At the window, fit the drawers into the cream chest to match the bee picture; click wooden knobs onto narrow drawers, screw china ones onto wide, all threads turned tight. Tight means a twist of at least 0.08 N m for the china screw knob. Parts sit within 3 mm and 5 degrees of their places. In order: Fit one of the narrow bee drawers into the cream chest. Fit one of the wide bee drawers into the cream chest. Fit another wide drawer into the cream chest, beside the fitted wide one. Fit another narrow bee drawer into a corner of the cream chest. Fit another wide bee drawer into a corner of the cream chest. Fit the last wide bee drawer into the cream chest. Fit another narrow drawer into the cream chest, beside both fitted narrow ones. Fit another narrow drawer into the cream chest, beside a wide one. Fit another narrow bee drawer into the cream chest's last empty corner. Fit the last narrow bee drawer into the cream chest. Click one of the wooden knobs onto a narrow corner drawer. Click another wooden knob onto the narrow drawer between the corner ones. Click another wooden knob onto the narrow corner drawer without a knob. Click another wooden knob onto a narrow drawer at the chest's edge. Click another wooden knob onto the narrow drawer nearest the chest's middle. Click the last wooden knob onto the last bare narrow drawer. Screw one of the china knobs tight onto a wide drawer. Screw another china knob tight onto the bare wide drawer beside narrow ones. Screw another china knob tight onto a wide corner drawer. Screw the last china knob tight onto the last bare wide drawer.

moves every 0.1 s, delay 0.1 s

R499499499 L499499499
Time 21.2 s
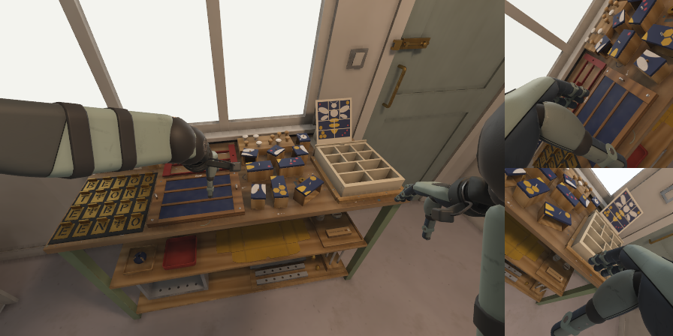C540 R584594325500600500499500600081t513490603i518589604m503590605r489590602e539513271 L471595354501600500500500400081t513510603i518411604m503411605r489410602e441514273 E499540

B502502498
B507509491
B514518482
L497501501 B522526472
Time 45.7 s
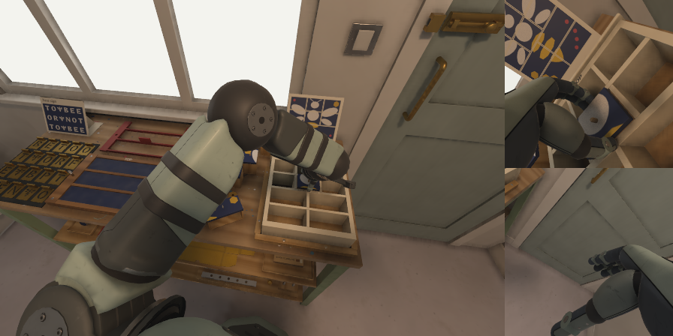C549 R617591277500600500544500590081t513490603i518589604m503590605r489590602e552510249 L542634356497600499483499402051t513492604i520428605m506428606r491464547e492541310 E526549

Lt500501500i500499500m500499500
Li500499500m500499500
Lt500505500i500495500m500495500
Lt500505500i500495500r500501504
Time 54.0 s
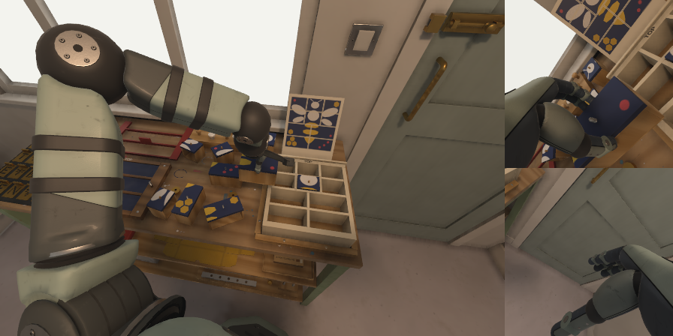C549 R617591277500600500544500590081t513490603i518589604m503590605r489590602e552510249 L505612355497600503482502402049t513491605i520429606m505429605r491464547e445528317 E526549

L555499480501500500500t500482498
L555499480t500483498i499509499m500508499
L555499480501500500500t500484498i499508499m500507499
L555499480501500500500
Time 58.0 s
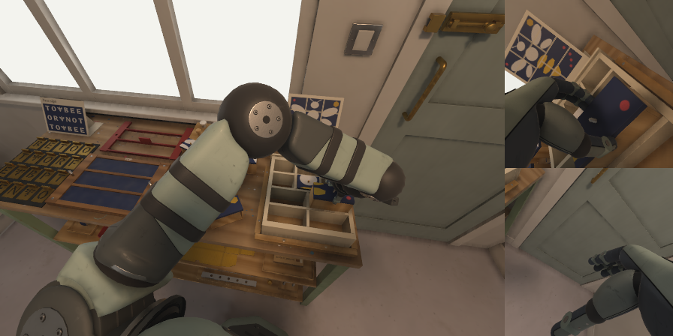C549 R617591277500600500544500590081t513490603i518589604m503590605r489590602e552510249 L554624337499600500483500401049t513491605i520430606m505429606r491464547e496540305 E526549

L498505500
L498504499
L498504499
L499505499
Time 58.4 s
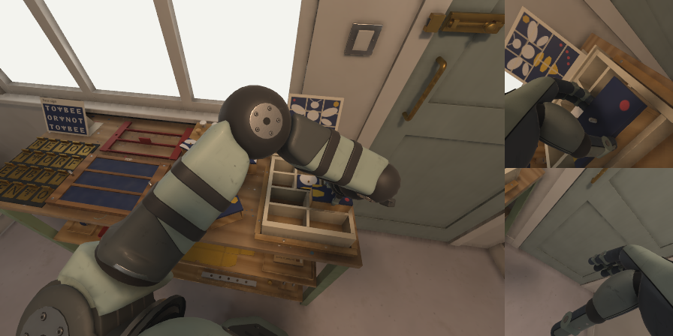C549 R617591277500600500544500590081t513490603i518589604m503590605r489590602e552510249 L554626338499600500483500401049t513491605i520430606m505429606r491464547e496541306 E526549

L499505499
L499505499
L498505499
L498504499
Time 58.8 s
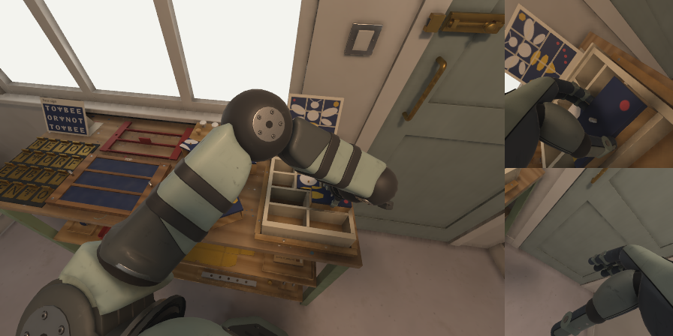C549 R617591277500600500544500590081t513490603i518589604m503590605r489590602e552510249 L554628338499600500483500401049t513491605i520430606m505429606r491464547e496542306 E526549

L498504499
L499505499
L499505499
L498505499
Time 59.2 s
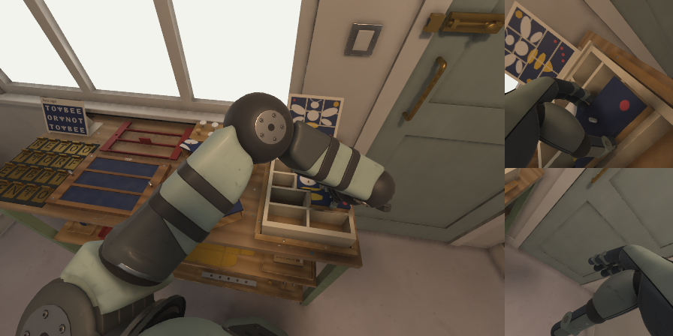C549 R617591277500600500544500590081t513490603i518589604m503590605r489590602e552510249 L554631338499600500483500401049t513491605i520429606m505429606r491464547e497544307 E526549

L498505499
L498505499
L499504499
L499505499
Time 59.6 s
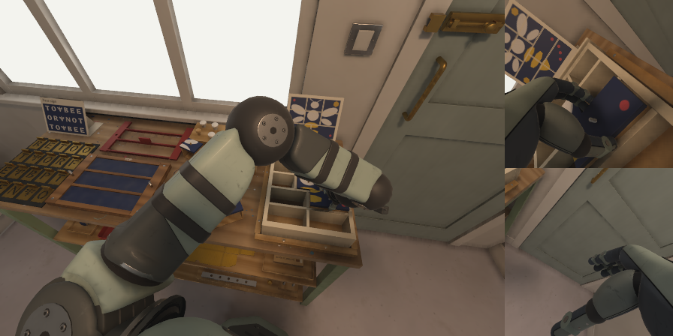C549 R617591277500600500544500590081t513490603i518589604m503590605r489590602e552510249 L554633338499600500483500401049t513491605i520429606m505429606r491464547e498545307 E526549

L499504499
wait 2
L498499499
hold
Lt500490499i500505499m499505499
Lt500499500i500501500m500501500
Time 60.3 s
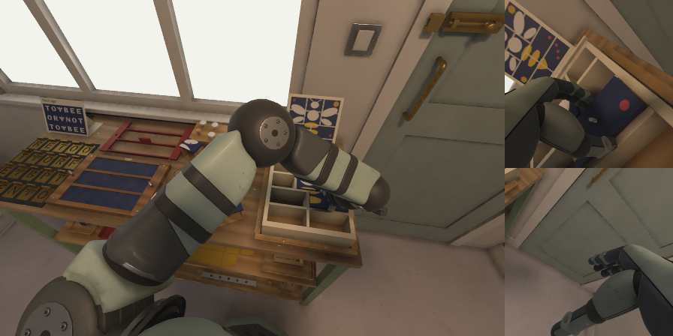C549 R616591277500600500544500590081t513490603i518589604m503590605r489590602e552510249 L554635337499600500483500401050t513491605i520429605m505429606r491464547e498546307 E526549

Lt500501500i500499500m500499500
hold
Lt500501500i500499500m500499500
Lt500501500
Lt500505500i500496500m500496500
Lt500506500i500495500m500496500r500501504
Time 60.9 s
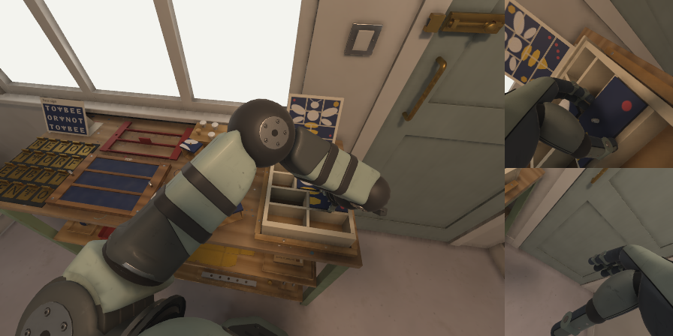C549 R617591277500600500544500590081t513490603i518589604m503590605r489590602e552510249 L554634338499600500483500401054t513493605i520427605m505427606r491464547e498546307 E526549

Lt500504500
Li500499500r500501504
Li500501500r500501504
L499498499r500501504
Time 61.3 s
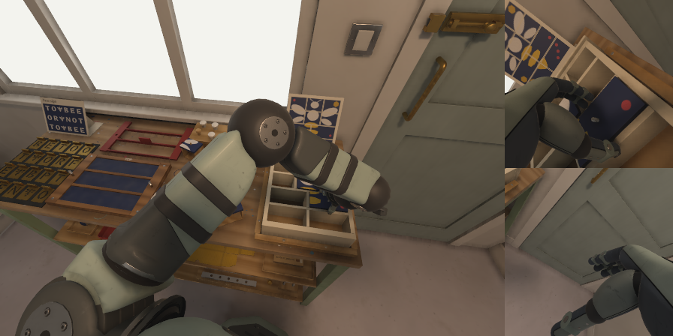C549 R617591277500600500544500590081t513490603i518589604m503590605r489590602e552510249 L554634338499600500483500401062t513498605i520422606m505423606r492465551e498546307 E526549

L498491500
L496477500r500500502
L486473505r500500501
L468482512
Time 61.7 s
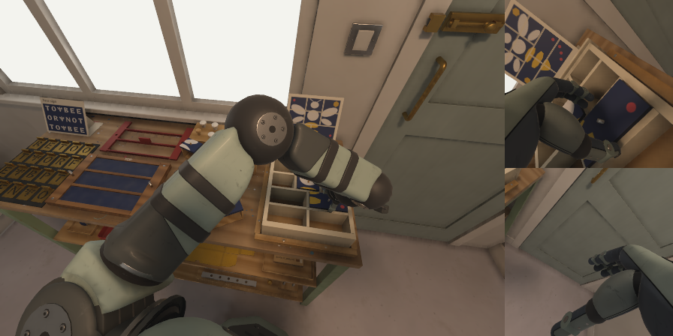C549 R616591277500600500544500590081t513490603i518589604m503590605r489590602e552510249 L553629338499600500483500402062t513498605i520423606m505423606r492466555e495541307 E526549

L453494520e461488523
L446500523e456492525
L446501522
L447500521
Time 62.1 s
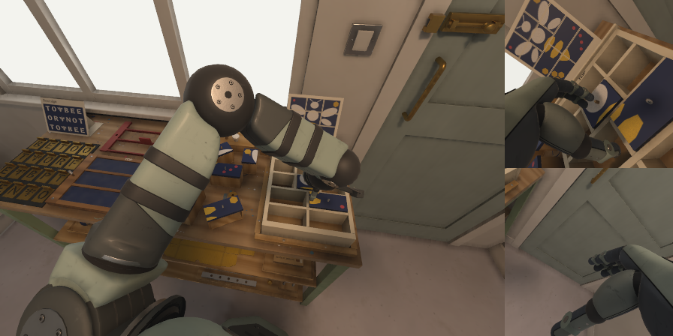C549 R616591278500600500544500590081t513490603i518589604m503590605r489590602e552510249 L537626345499600500483500401062t513498605i520423606m505423606r492466555e482537315 E526549

L448500520
L448501521500499500500
L448501521
L447501522e448504508
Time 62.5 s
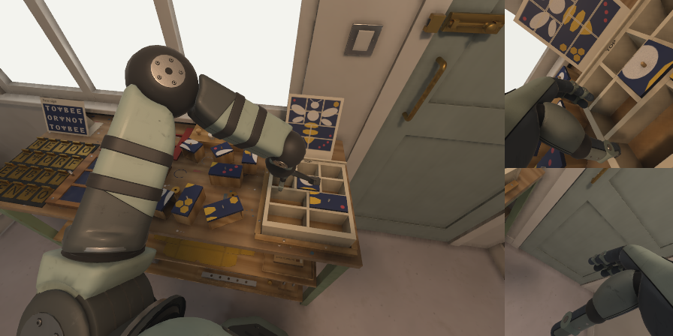C549 R617591277500600500544500590081t513490603i518589604m503590605r489590602e552510249 L516627354499600500483500401062t513498605i520423606m505423606r492466555e463535320 E526549

L447500521
L447500521
L449500521
L450501520500499500500
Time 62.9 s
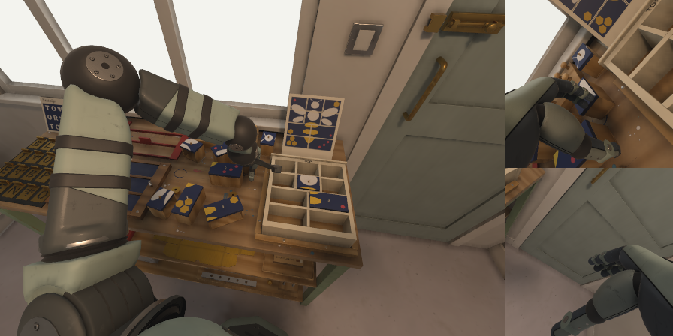C549 R617591277500600500544500590081t513490603i518589604m503590605r489590602e552510249 L495627363500600500483500401062t513498605i520423606m505423606r492466555e441536322 E526549

L455500518
L464500514e466511494
L476500509
L489500504
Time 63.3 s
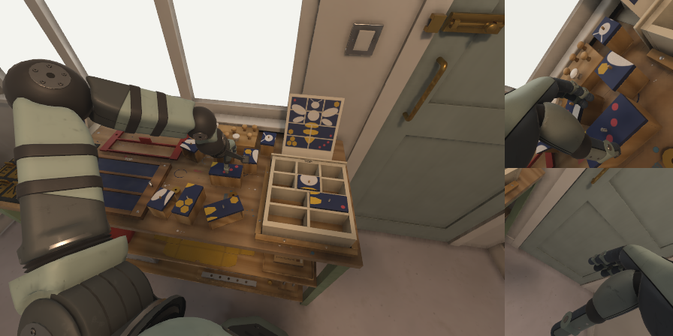C549 R617591277500600500544500590081t513490603i518589604m503590605r489590602e553510249 L477627371500600500484500401062t513498605i520423606m505423606r492466555e424539319 E526549

hold
hold
hold
hold
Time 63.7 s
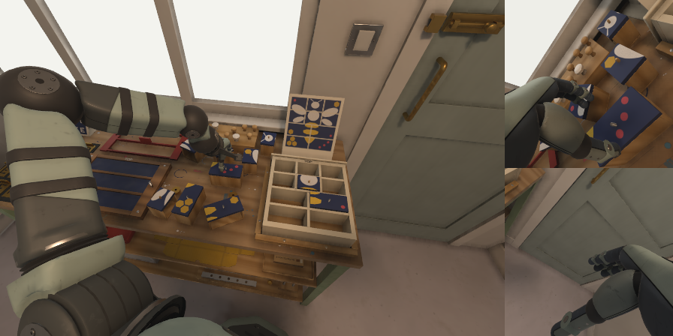C549 R617591277500600500544500590081t513490603i518589604m503590605r489590602e553510249 L474628373500600500484500401062t513498605i520423606m505423606r492466555e421541319 E526549

hold
L500498499
L501498499
hold
hold
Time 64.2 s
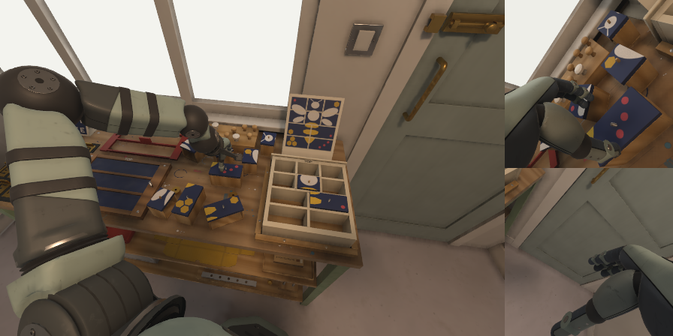C549 R617591277500600500544500590081t513490603i518589604m503590605r489590602e553510249 L474627373500600500484500401062t513498605i520423606m505423606r492466555e422540319 E526549

L500499498
L500500498
L500510499
L500521499
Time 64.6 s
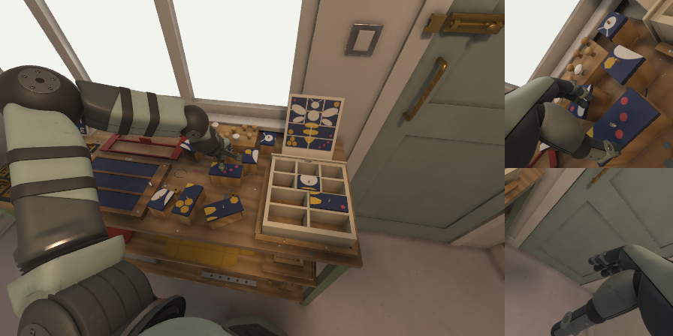C549 R617591277500600500544500590081t513490603i518589604m503590605r489590602e553510249 L475629373500600500484500401062t513498605i520423606m505423606r492466555e422541320 E526549

L500525499
L500521499
L500513498500500499500
hold
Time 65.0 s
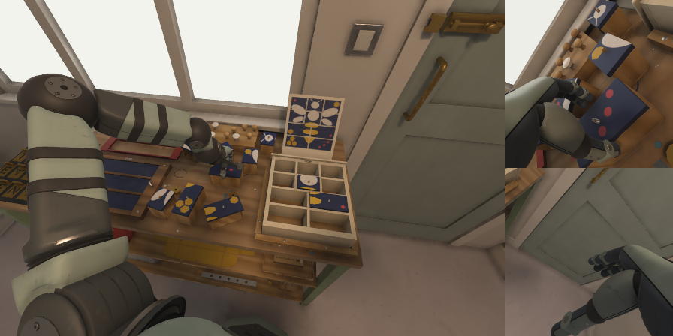C549 R617591277500600500544500590081t513490603i518589604m503590605r489590602e553510249 L474637373500600500484500401062t513498605i520423606m505423606r492466555e424544322 E526549

hold
hold
Lt500499500m500501500
L500499500t500496500i500504500m500505500
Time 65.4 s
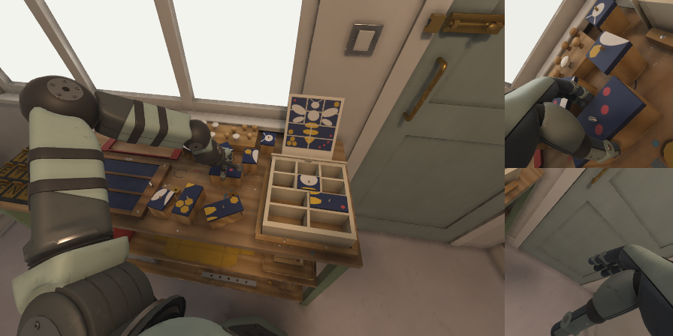C549 R617591277500600500544500590081t513490603i518589604m503590605r489590602e553510249 L475638372501600500484500401062t513498605i520423606m505423606r492466555e423545322 E526549

Lt500495500
Li500504500m500505500
Lt499496500i500504500m500505500
Lt499496500i500504500
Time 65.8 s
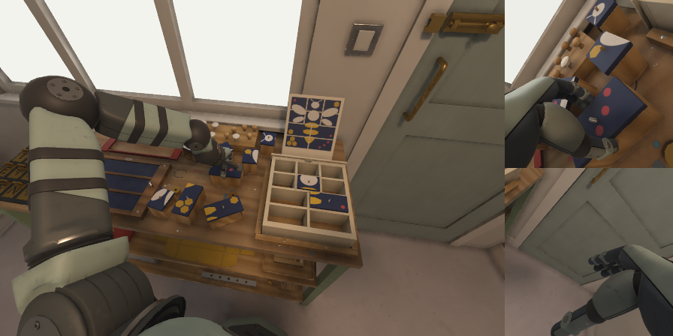C549 R617591277500600500544500590081t513490603i518589604m503590605r489590602e553510249 L475638373501600500484500401053t513494605i520428605m505428606r492466555e423545322 E526549

Lt500488500i500505500m500506499r500500499
Lt502472495i499511499m500512497r500500497
L500497499t503463490i499517498m500517495
L500487499t503466491i499516498
L500472499t502470493r500500498
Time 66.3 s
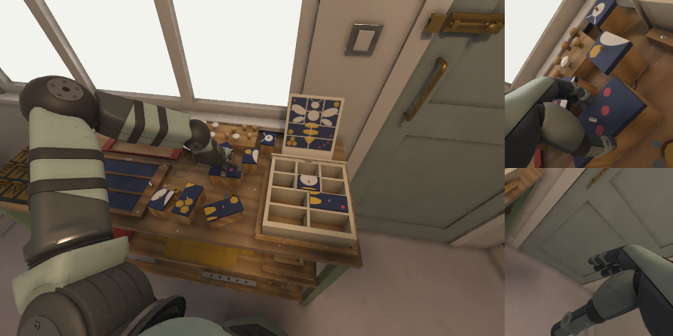C549 R617591277500600500544500590081t513490603i518589604m503590605r489590602e553510249 L474638373501600500484500401048t513490605i520429605m505429606r492466553e423545322 E526549

L501457499t501476495i499513498m499514497r500500498
L502448498t501483497i499509499m499510498r500500498
L511450492t501487499i499506500m499507499r500500498
L522460485t501490499i499505500m500506499r500500498e514478492
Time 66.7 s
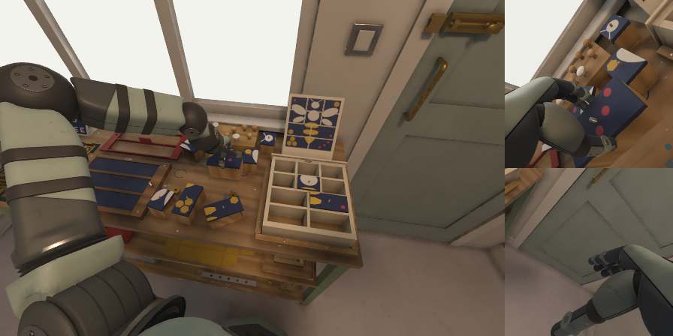C549 R617591277500600500544500590081t513490603i518589604m503590605r489590602e553510249 L475623372501600500484500401049t513491605i520430605m505430605r492466551e421538317 E526549

L534477477500500501500t500493499i500504500m500504499r500499498e527482499
L544490472501500501500t500492500
L548498469t500488499i500505500m500506499
L549500468501500501500t501483498i499508499m500509498r500499499
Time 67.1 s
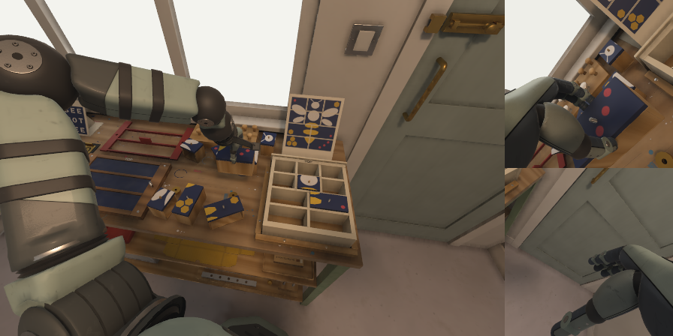C549 R617591277500600500544500590081t513490603i518589604m503590605r489590602e553510249 L490612363500600501484501401050t513492604i520430605m505430605r492465548e436528315 E526549

L548499467t501478497i499510499m500511498
L548499467500501501500
L548499468501501501500t501480497i500509499m500510498
L548499469t501482498i500508500m500509499e553499491
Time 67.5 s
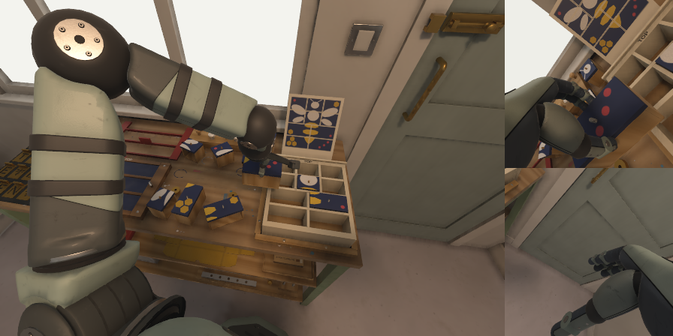C549 R617591277500600500544500590081t513490603i518589604m503590605r489590602e552510249 L507612351498600501484501401049t513492604i520430605m505430605r492464547e452524314 E526549

L548499469501500501500t501483498m500508499e551502488
L548499468t500484498i499507500
L547500468
L547499468501501500500
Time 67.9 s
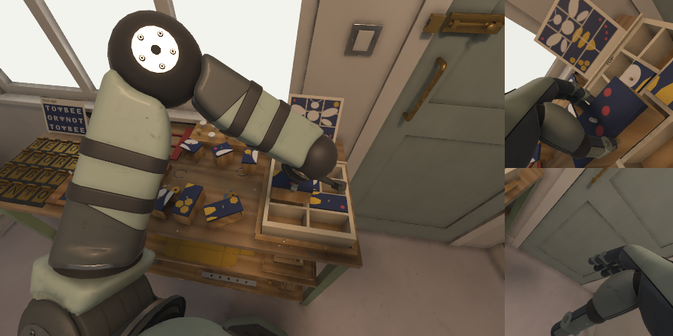C549 R617591277500600500544500590081t513490603i518589604m503590605r489590602e552510249 L527612338497600503484502401049t513492604i520430606m505430605r492464547e473524308 E526549

L546499469t501484498
L544500470
L533506477500500500500
L521512485
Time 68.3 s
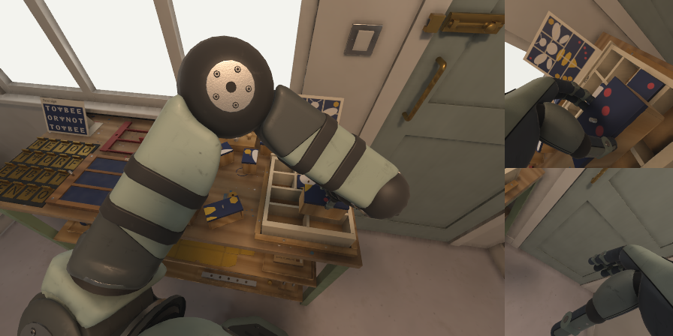C549 R617591277500600500544500590081t513490603i518589604m503590605r489590602e552510249 L548612324496600503483503402049t513492604i520430606m505430605r492464547e494528296 E526549

L509510493
hold
hold
hold
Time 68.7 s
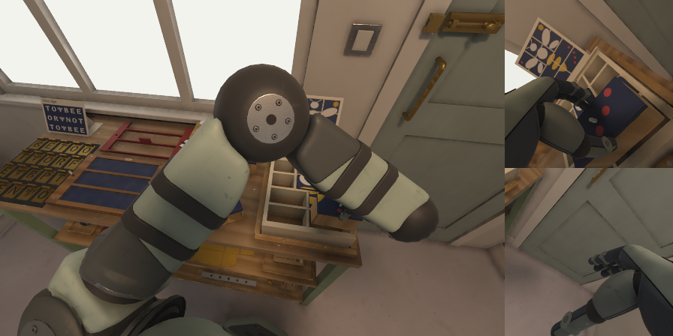C549 R616591278500600500544500590081t513490603i518589604m503590605r489590602e552510249 L552616322496600503483502401049t513492604i520430606m505430605r492464547e497530295 E526549

hold
hold
L499499500
L498499501
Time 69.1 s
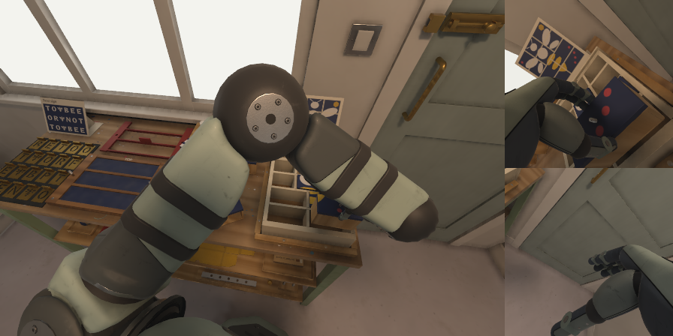C549 R617591277500600500544500590081t513490603i518589604m503590605r489590602e552510249 L552616322496600503483503402049t513492604i520430606m505430605r492464547e497530295 E526549

hold
hold
hold
L498500499501500500500
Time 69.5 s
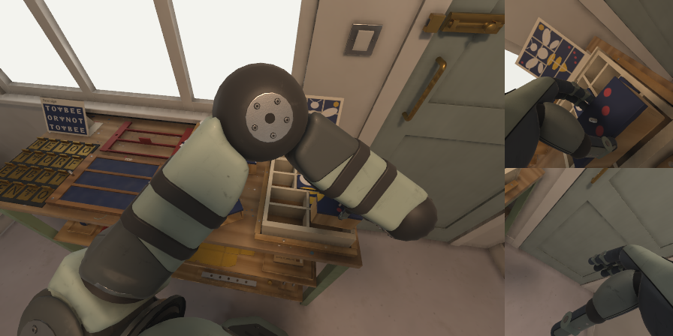C549 R617591277500600500544500590081t513490603i518589604m503590605r489590602e552510249 L552616322496600503483502402049t513492604i520430606m505430605r492464547e497530295 E526549

L498503499502500500500e503506503
L498504499503501500500e504509505
L499505499502501501500e505509505
L499505498502500501500e505508503
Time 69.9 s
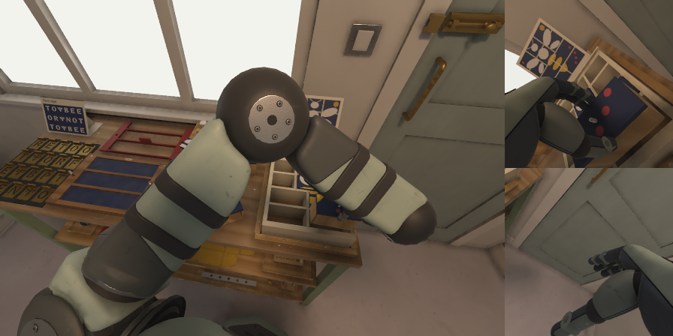C549 R617591278500600500544500590081t513490603i518589604m503590605r489590602e552510249 L551617322496600506482505402049t513492604i520430606m505430605r492464547e498532296 E526549

L499504498e505507502
L499504498
L500503499
L501502498e503507503
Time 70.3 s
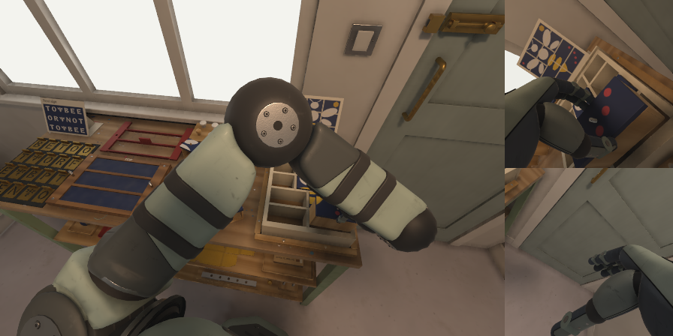C549 R617591277500600500544500590081t513490603i518589604m503590605r489590602e552510249 L551619322495600507483506402049t513492604i520430606m505430605r492464547e499534297 E526549

L502501498
hold
L499501500499500499500
L497502500498500498500
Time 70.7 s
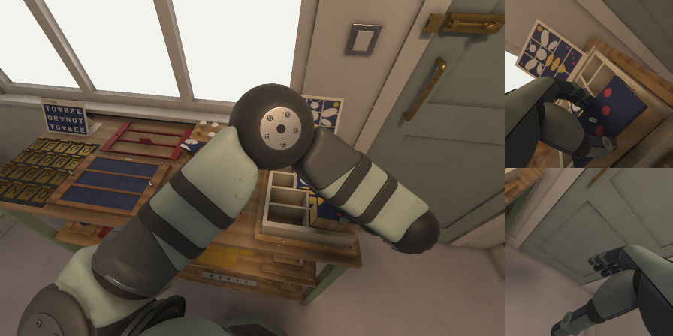C549 R617591277500600500544500590081t513490603i518589604m503590605r489590602e552510249 L553620321495600507482506402049t513492604i520430606m505430605r492464547e500536297 E526549

L496503501497500498500
L496503502497500498500
L496504502497500497500
L496504502497500497500
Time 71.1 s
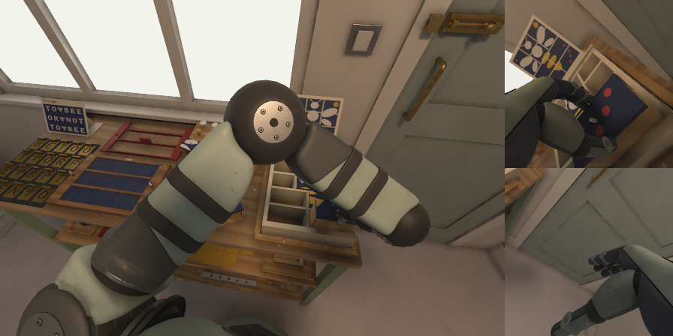C549 R617591278500600500544500590081t513490603i518589604m503590605r489590602e552510249 L552622322497600504483503402049t513492604i520430606m505430605r492464547e498536300 E526549

L496505501
L497505501498500499500
L498505500
L498504500
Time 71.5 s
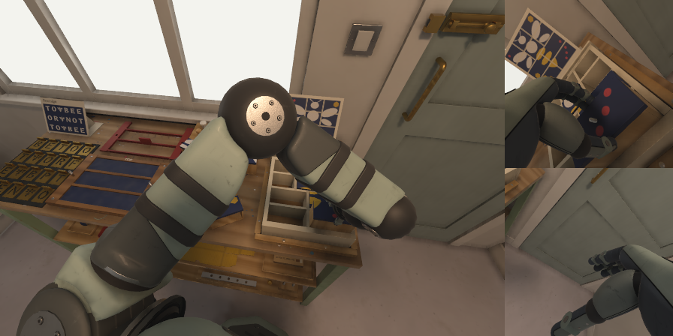C549 R617591277500600500544500590081t513490603i518589604m503590605r489590602e552510249 L551624322500600500483500402049t513492604i520430606m505430605r492464547e496537303 E526549

L498505499
L498505499
L499505499
L499504500
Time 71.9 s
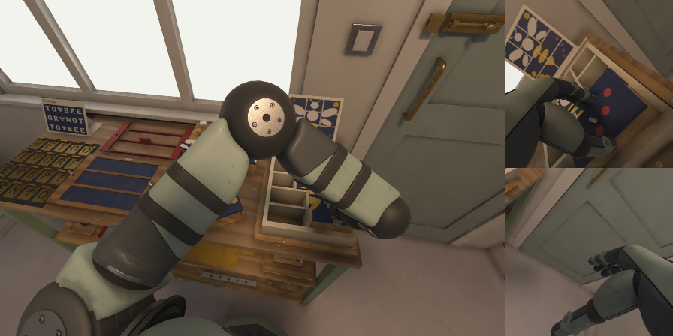C549 R617591277500600500544500590081t513490603i518589604m503590605r489590602e552510249 L551626322500600500483500402049t513492604i520430606m505430605r492464547e497538303 E526549

L498504500
L498505499
L498505499
L499505499
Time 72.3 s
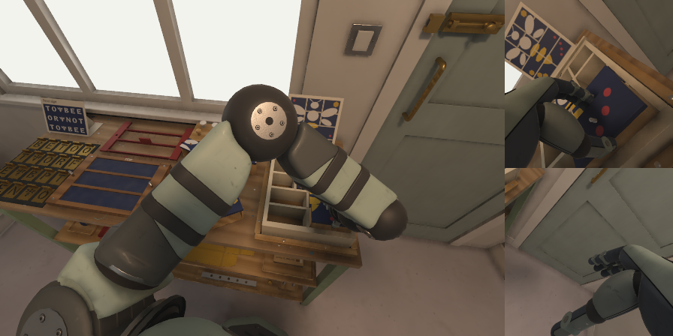C549 R617591277500600500544500590081t513490603i518589604m503590605r489590602e552510249 L551629322500600500483500402049t513492604i520430606m505430605r492464547e498540304 E526549

L499504500
L499505500
L498505500
L498505499e500508505
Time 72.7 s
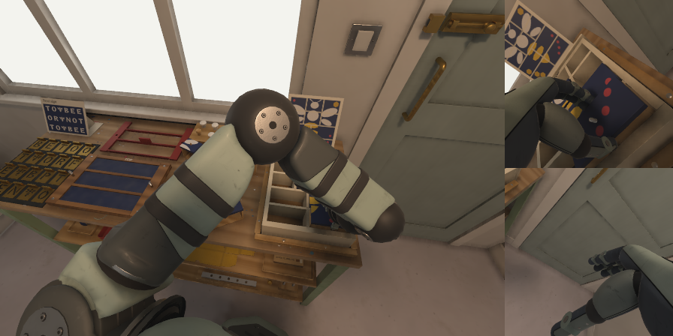C549 R617591277500600500544500590081t513490603i518589604m503590605r489590602e552510249 L551631322500600500483500402049t513492604i520430606m505430605r492464547e498541304 E526549

L498504499e500509506
L498504500
L498503499
hold
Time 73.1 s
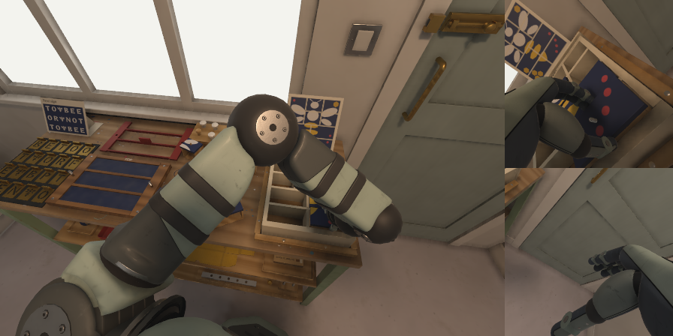C549 R617591277500600500544500590081t513490603i518589604m503590605r489590602e552510249 L551633322500600500483500402049t513492604i520430606m505430605r492464547e498544305 E526549

L499500499
hold
Lt501485498i500507499m499508499
Lt500493500i500503500m500504500
Lt500501500i499500500m501500500
Li500499500m500499500
